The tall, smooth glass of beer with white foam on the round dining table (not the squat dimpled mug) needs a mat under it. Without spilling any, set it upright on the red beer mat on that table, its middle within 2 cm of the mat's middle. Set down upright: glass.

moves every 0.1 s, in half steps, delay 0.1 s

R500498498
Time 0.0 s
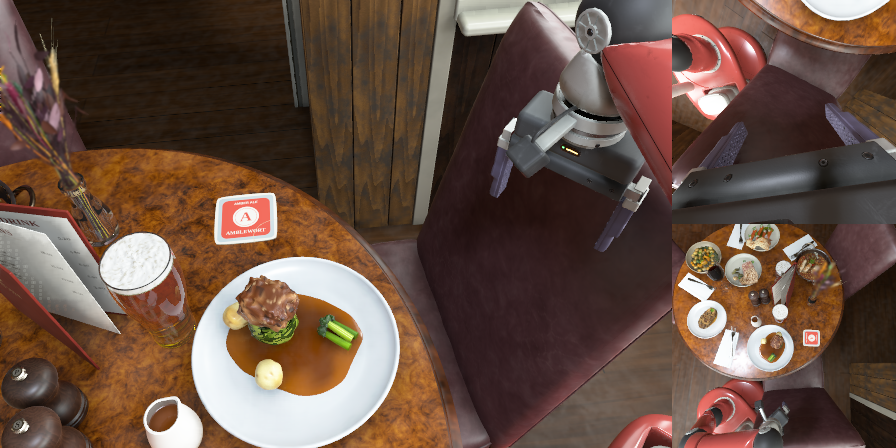C551 R550618342500600500424500564110e580604274

R491498495500504502500
R475498493499508508500
R453498488498516514500
R433498485497524520500
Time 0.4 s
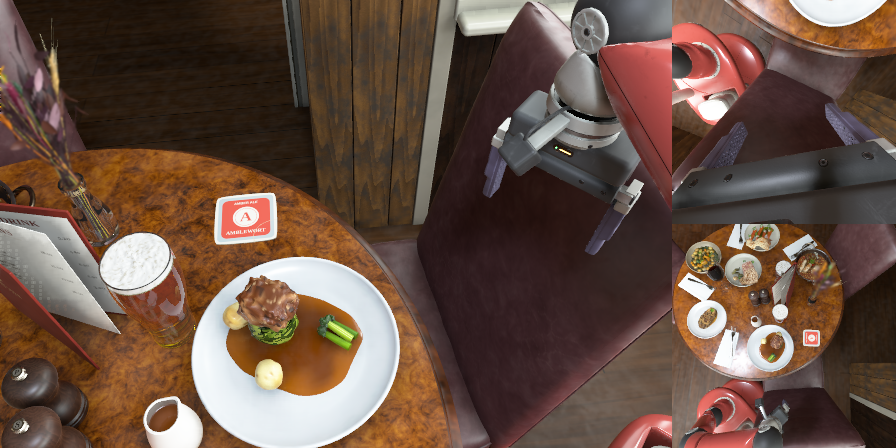C551 R546618341495600499428497569110e580604274

R421498484495528524500
R419498484495530526500
R419496484497530526500
R417494483497530526500
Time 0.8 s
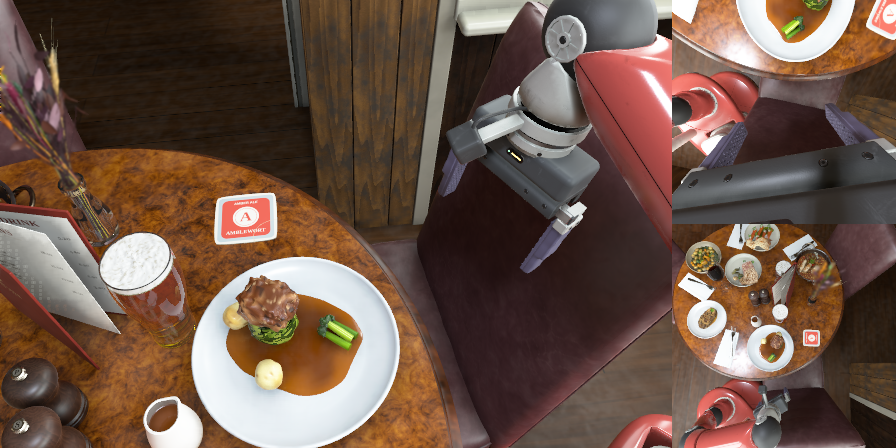C551 R529618338478598499445488583110e578604273

R419494484497528526500
R421496486495528526500
R421496486497528526500
R419496486497530526500
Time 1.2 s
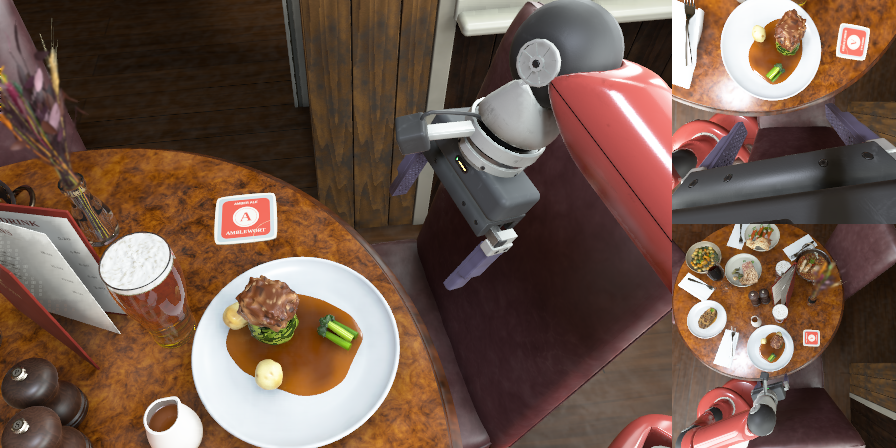C551 R512617336461592502466483593110e578604270

R419494484497530526500
R421494484497528526500
R421494486497528526500
R421494486495528526500
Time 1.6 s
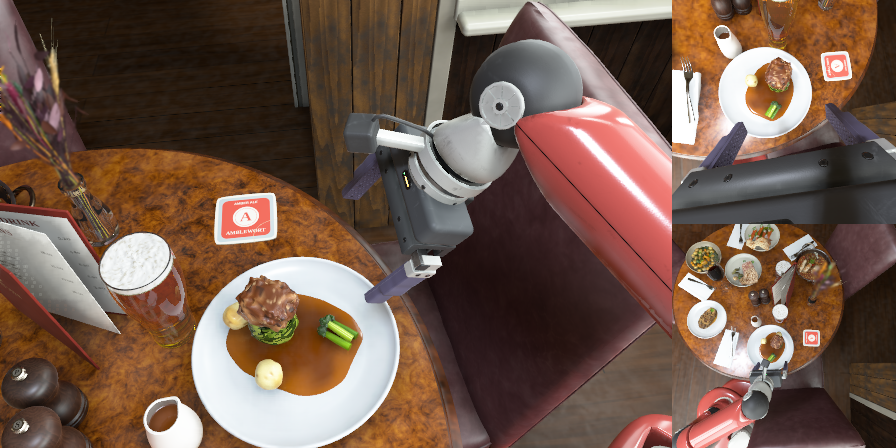C551 R495616333446584510490482598110e578603266

R421492488497530526500
R423492488497530526500
R423492486497528526500
R423494488497528526500
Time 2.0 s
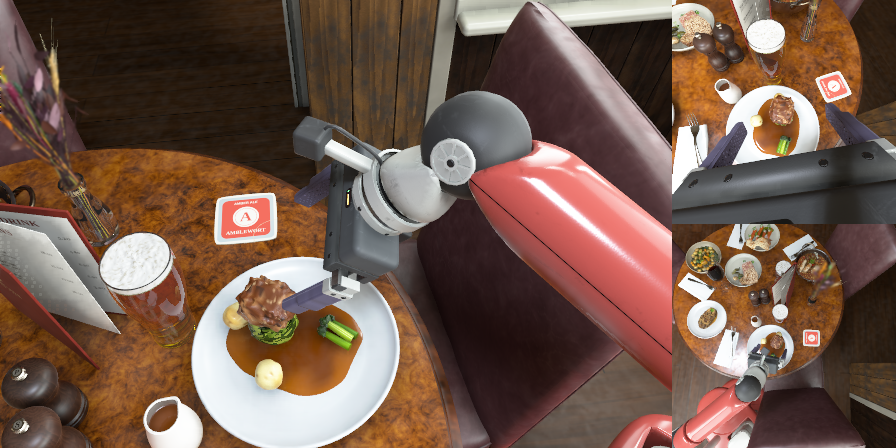C551 R479615331435574519513486598110e577603264

R423494488497530524500
R425494488497530524500
R425494488497528526500
R427494489497528526500
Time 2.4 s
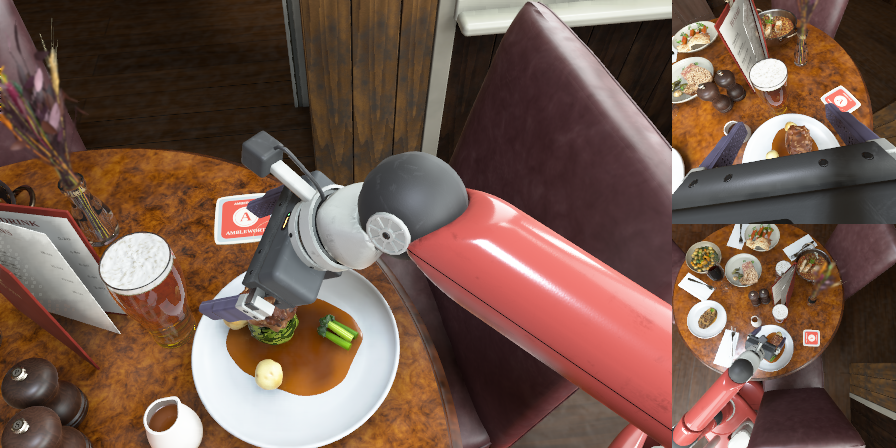C551 R465615329430564530533492594110e575603263

R439492490497524522500
R455494492498518516500
R476496497499510510500
R492498497
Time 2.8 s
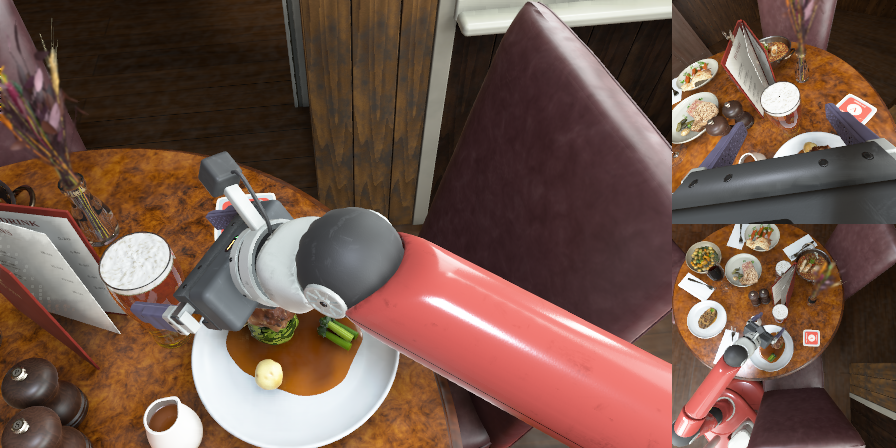C551 R453614327427555540548500588110e569604263

hold
hold
R502498500
hold
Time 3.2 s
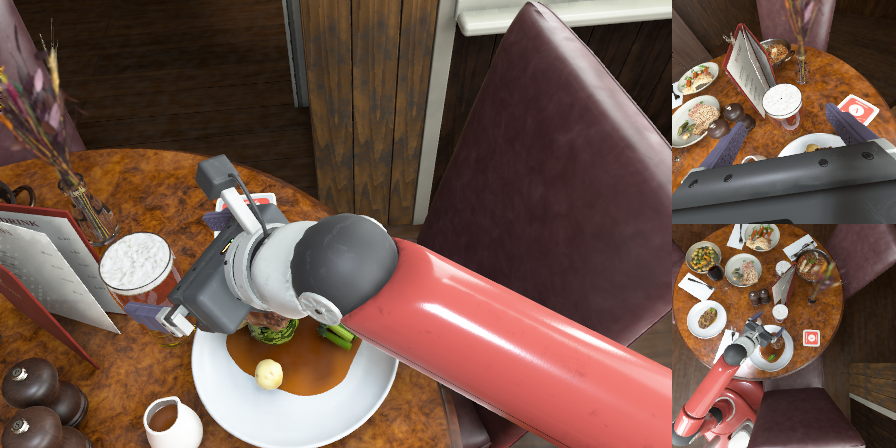C551 R453614327427554541548500587110e569604263

R500500500
R492508503
R481522510500500498500
R463540519
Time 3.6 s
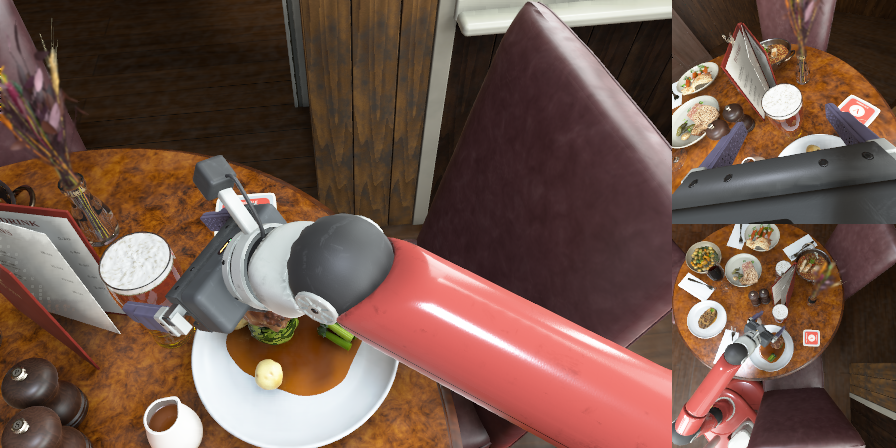C551 R451616328427555541548500587110e568605264

R451552524498502498500
R448556526e455520533
R453550522
R465538520
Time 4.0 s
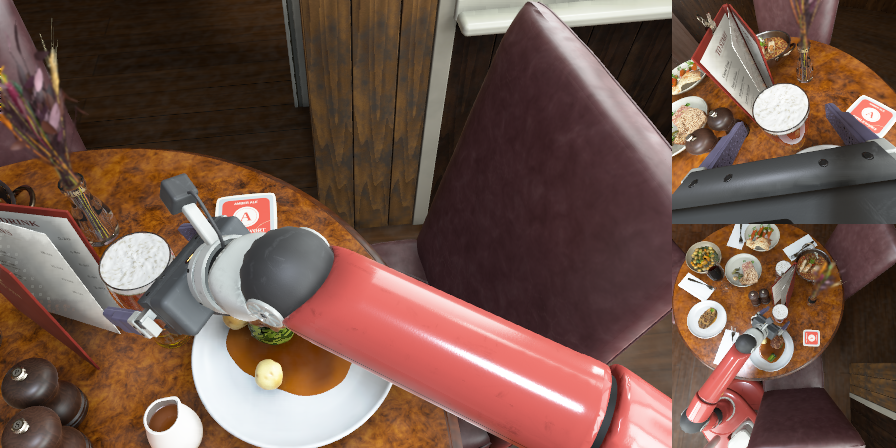C551 R440627334428556541549500587110e559608269

R472530513
R483518510
R489510505
R496504501
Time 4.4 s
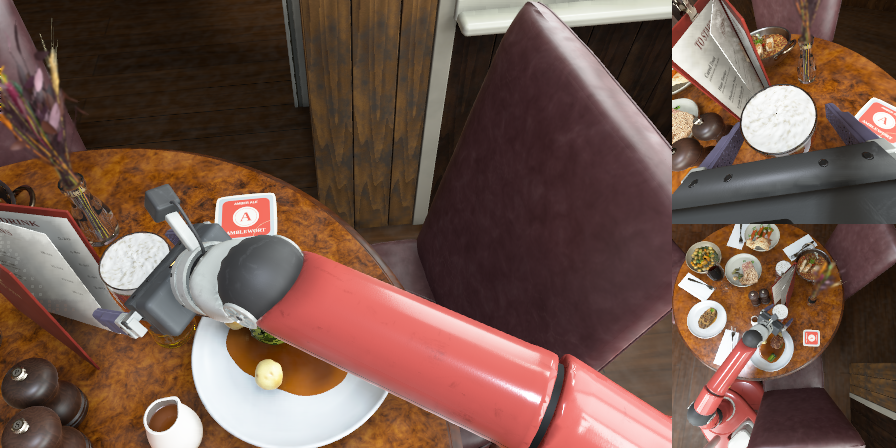C551 R436632336428556541549500587110e555611272

hold
hold
R502498498500500500460
R502498498500500500460
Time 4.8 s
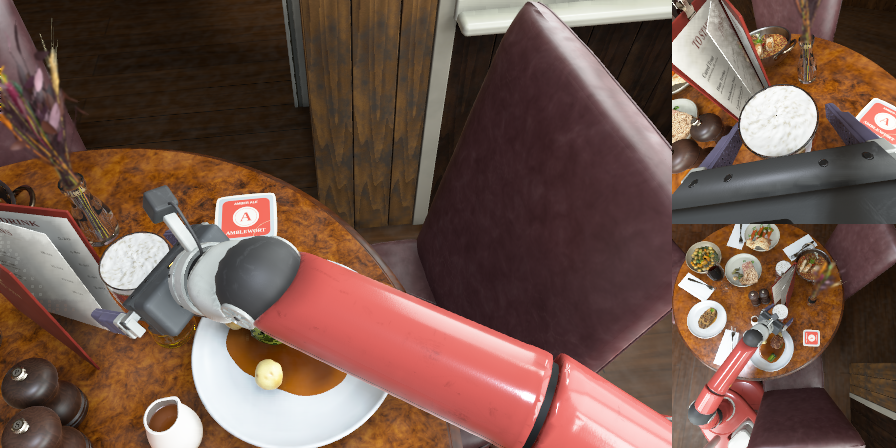C551 R435632336428556541549500587110e554611272

R500498498500500500460
R500498500500500500460
R502498500500500500460
R502500500500500500490
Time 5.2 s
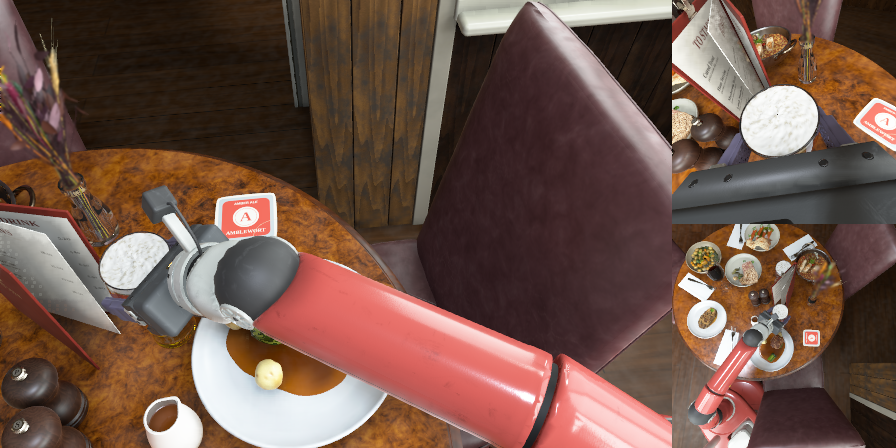C551 R435632336428556541549500587077e554611272

R502498500500500500490
R502488500500500500490
R502476500
R502454498
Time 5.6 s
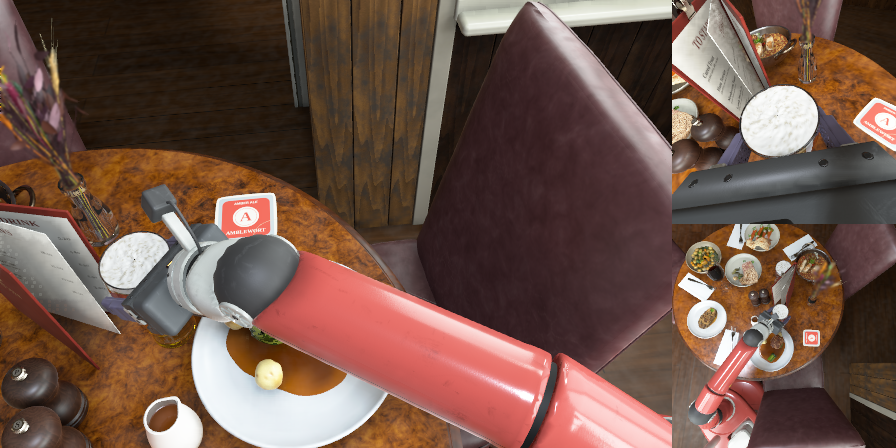C551 R435632336428557540549500587077e554611272

R502436496
R504444497
R504460499
hold
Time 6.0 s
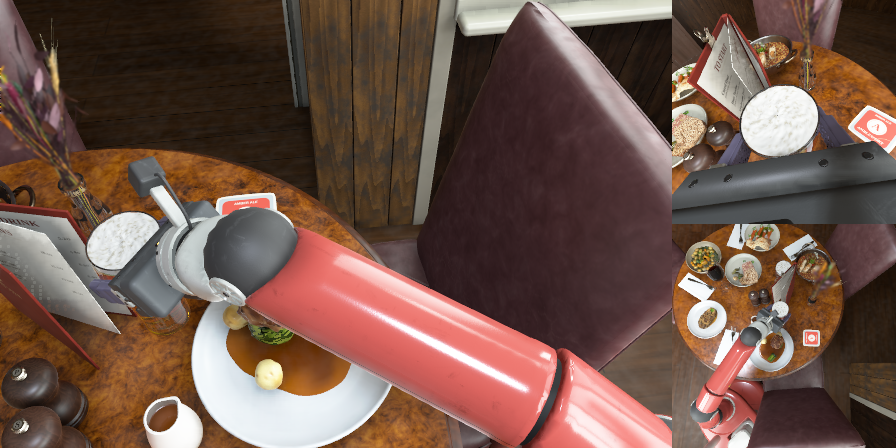C551 R435622336428557541549500587077e552612273

R502488498
R502494498
hold
hold
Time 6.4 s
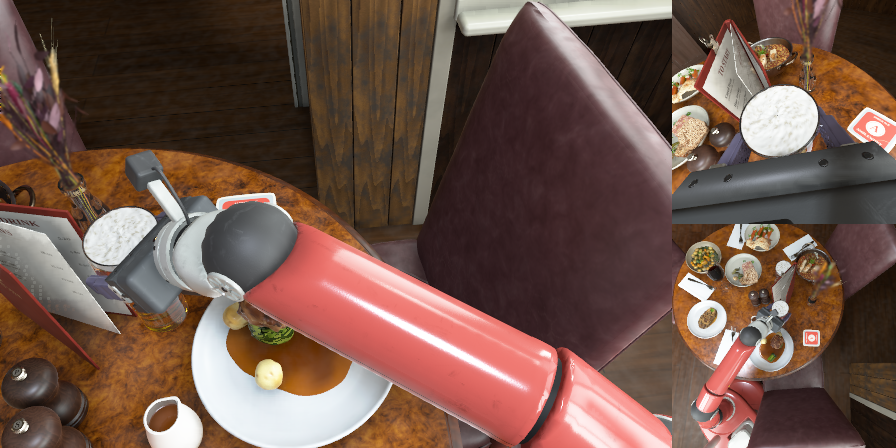C551 R435621336428556541549500587077e552612273

hold
hold
R505494505
R510494515502502500500
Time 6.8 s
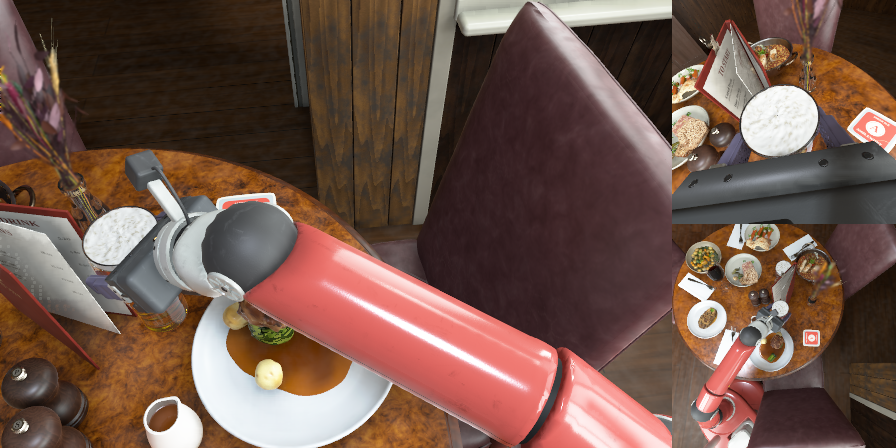C551 R435621336428556541549500587077e552612273

R516494530502504500500
R522494545500508502500
R530494562500510502500
R534496577500512500500
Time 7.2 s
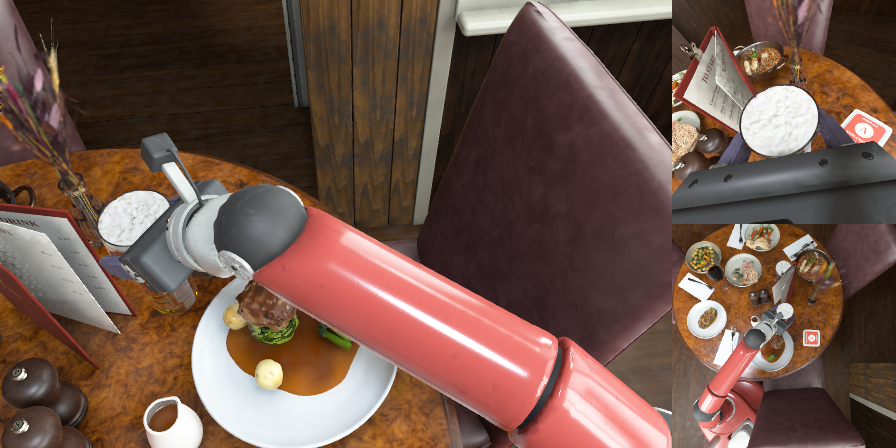C551 R439621345430556544553500585077e552613276

R537496585500514500500
R539496590502514502500
R541494588502514502500
R541496588502514500500
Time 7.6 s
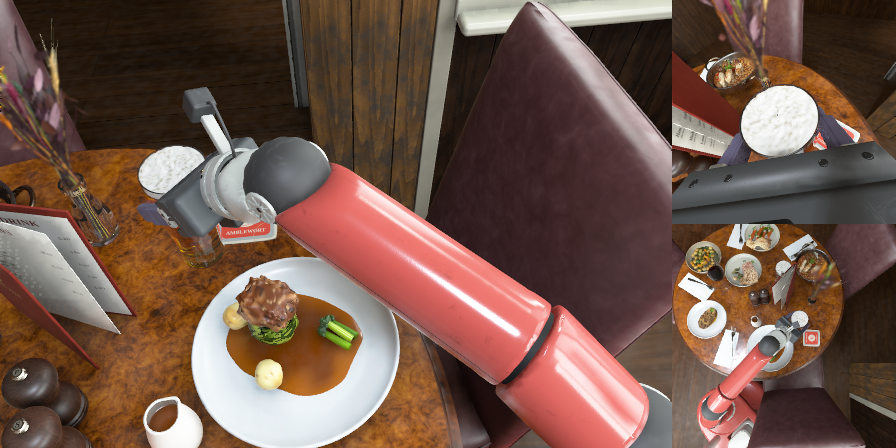C551 R447621364434556551561500579077e551616283

R538504583500514500500
R533512575500514502500
R527522556500510502500
R519530539502508500500
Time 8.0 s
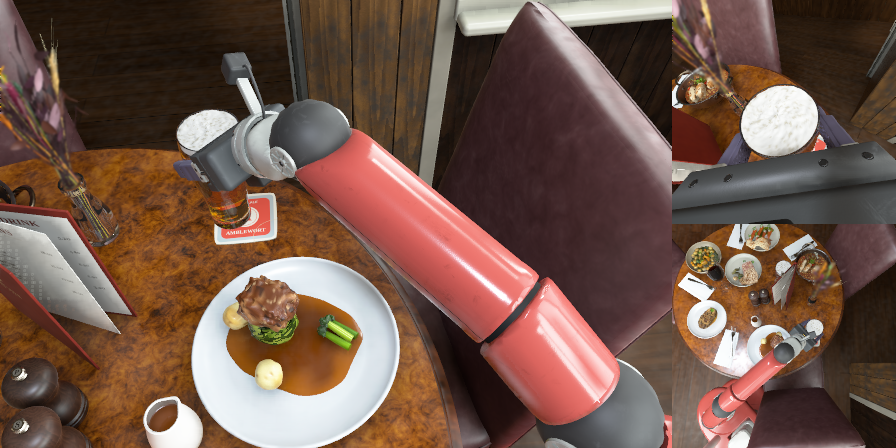C551 R453623379439556556568501574077e549620289

R512530520
R505524505
R504514497
R502508496
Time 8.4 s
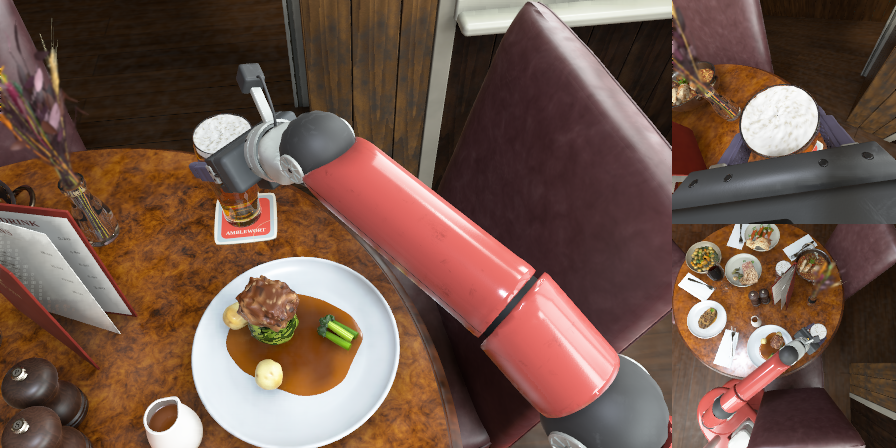C551 R455631383440555558570500572077e550620289

R500502498
hold
R502496496
hold
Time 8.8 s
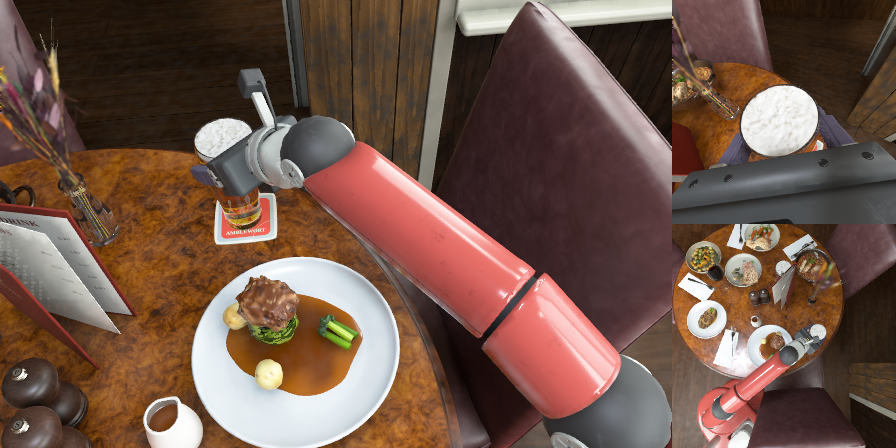C551 R455631383440555558570500572077e550620289

hold
hold
hold
hold
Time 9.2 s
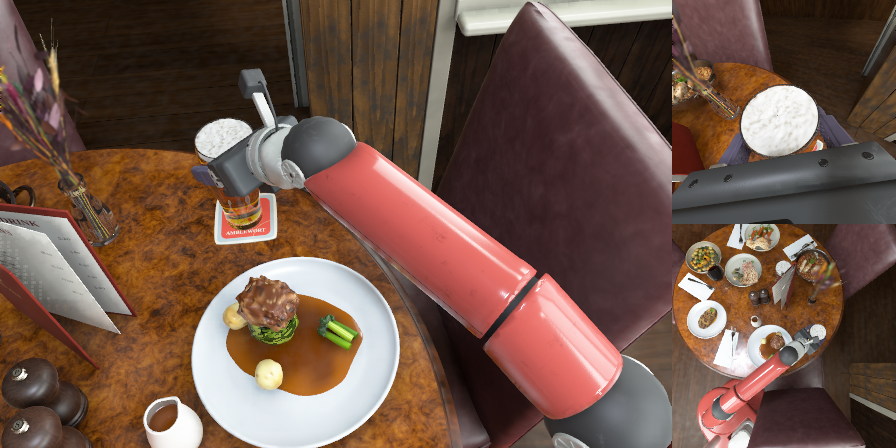C551 R455631383440555558570500572077e550619289

R501494494
hold
hold
hold
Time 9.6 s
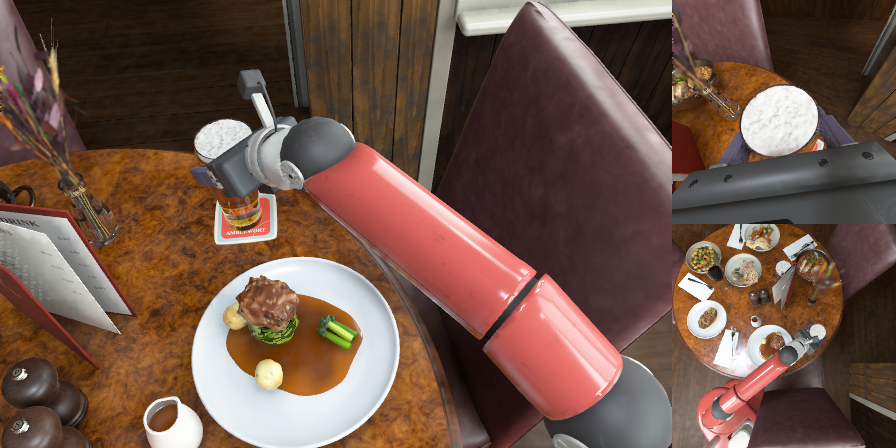C551 R455632383440556558570500572077e550619289

hold
hold
hold
hold
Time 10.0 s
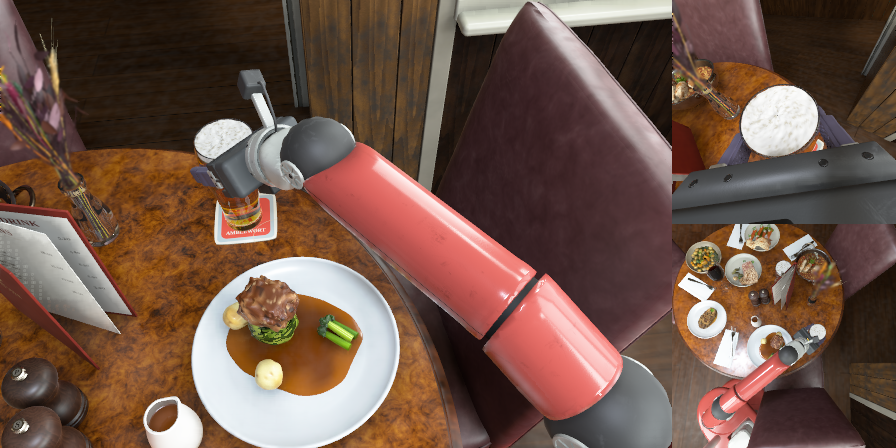C551 R455632383440556558570500572077e550619289

hold
hold
hold
R502498498500500500533
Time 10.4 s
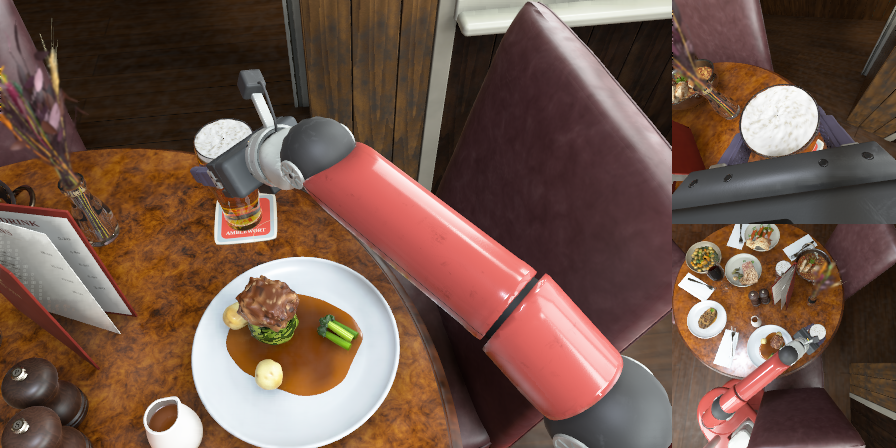C551 R455631383440556558570500572077e550619289

hold
hold
hold
hold
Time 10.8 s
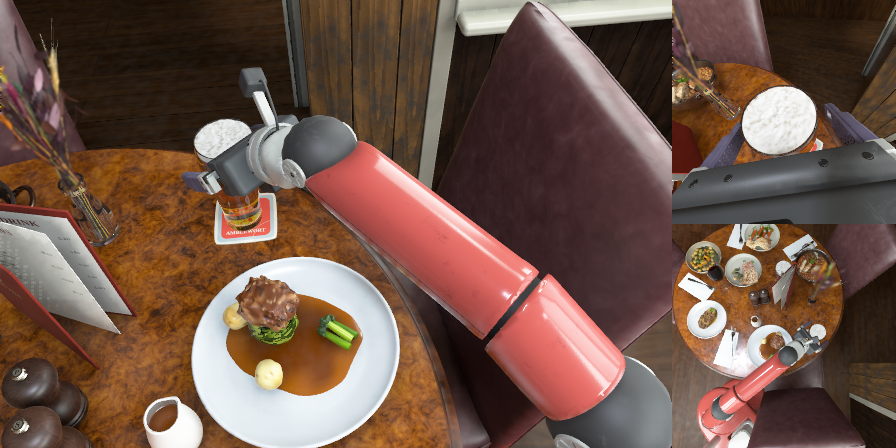C551 R455631383440555558570500572110e550619289

R500500498
R502498496
R509492489
R519482480
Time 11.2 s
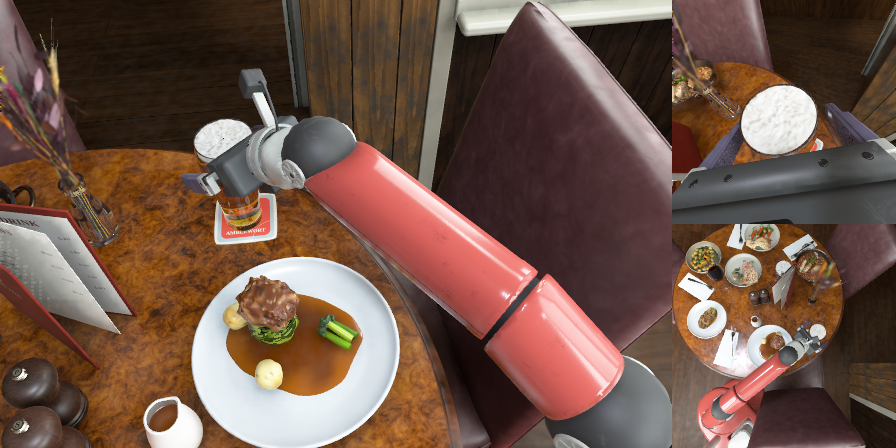C551 R455631382440556558570500572110e551619289

R535464464
R549452450
R558444441
R556448445
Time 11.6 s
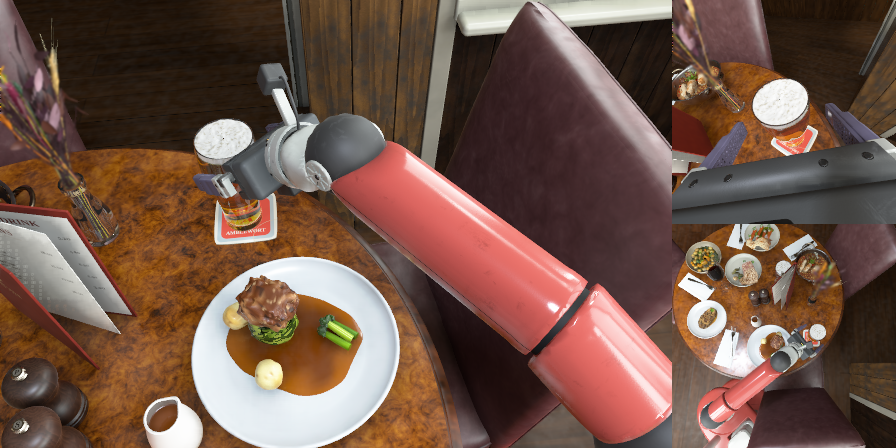C551 R464622373440555558570500572110e560611280

R544460457
R528474473
R512488487
hold
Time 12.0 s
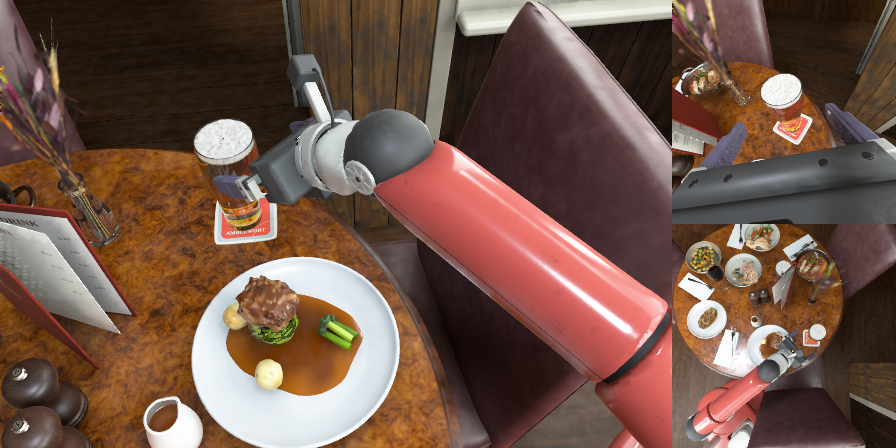C551 R471617367440555558570500572110e565607275

hold
hold
hold
hold
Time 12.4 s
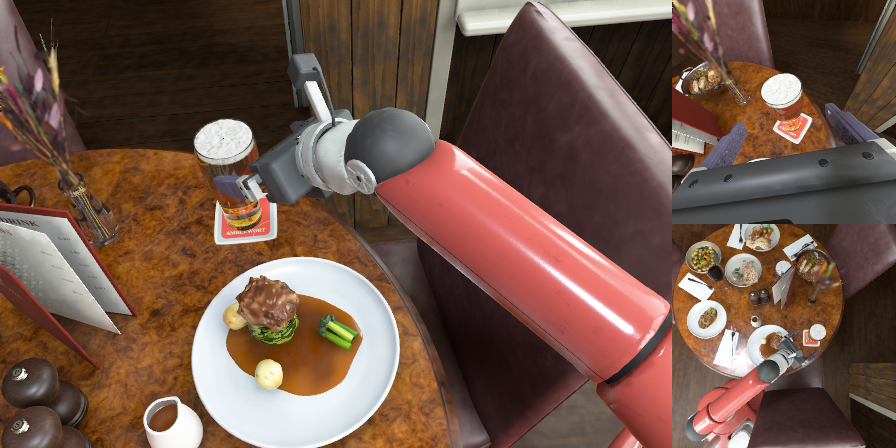C551 R471616367440556558570500572110e566607274

hold
hold
hold
hold
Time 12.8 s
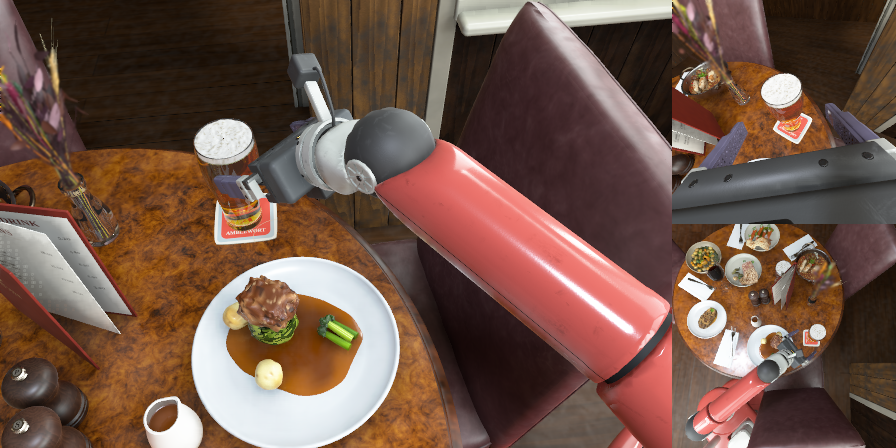C551 R471616367440556558570500572110e566607274

hold
hold
hold
hold
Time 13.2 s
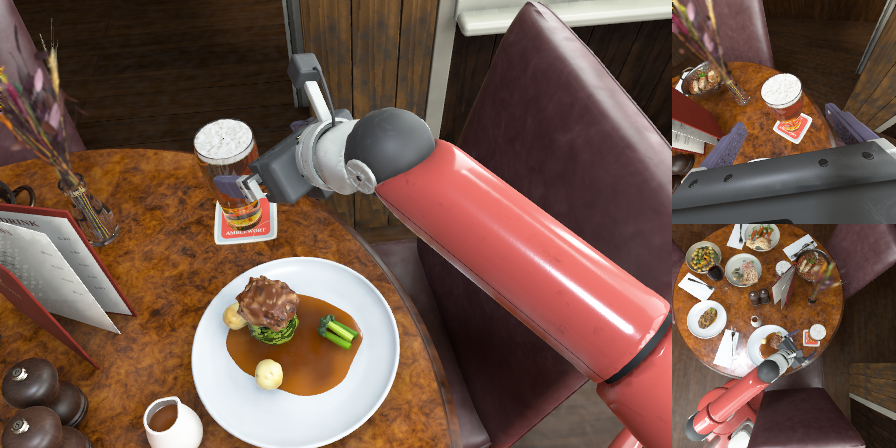C551 R471616367440556558570500572110e566607274

hold
hold
hold
hold
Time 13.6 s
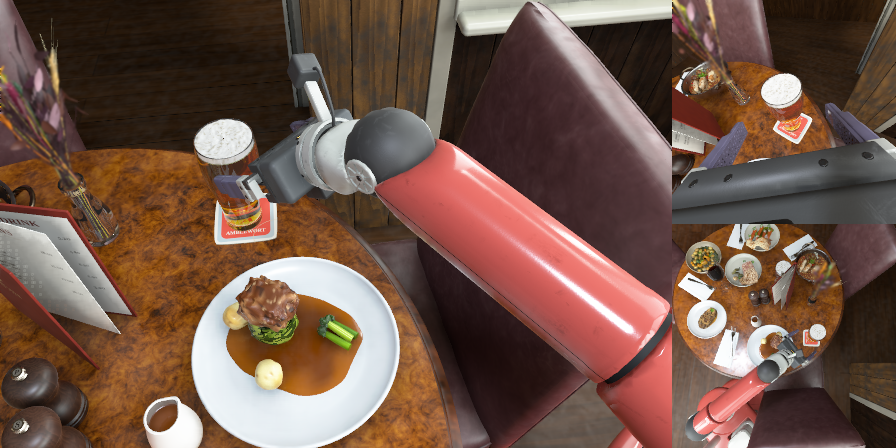C551 R471616367440556558570500572110e566607274

done
